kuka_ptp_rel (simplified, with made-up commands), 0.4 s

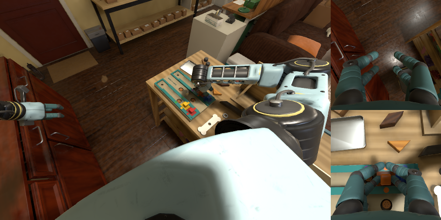R joints 47 80 -73 118 -137 89 36, 387 -450 68, 10 -52 -85, -98 -18 0, 0, tips 19 -9 128, 19 6 127, -19 17 131, -19 -18 131. L joints 105 68 -115 106 -97 54 -68, 543 300 165, 40 -13 -90, -31 -95 0, 32, tips 19 24 131, 19 -23 131, -19 -24 131, -19 24 131. Torso joints 822. Base. Camera 111 -31 604, 43 -23 -88, -47 -88 0

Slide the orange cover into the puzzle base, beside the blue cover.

R: GRIP(45.3)
R: SET_thumb({thumb_x 0.0, thumb_y -23.7, thumb_z 3.1})
R: SET_index({index_x 0.0, index_y 26.2, index_z 4.2})
R: SET_middle({middle_x 0.0, middle_y 27.6, middle_z 4.6})
R: SET_ring({ring_x 0.0, ring_y -27.0, ring_z 4.7})
L: GRIP(32.1)
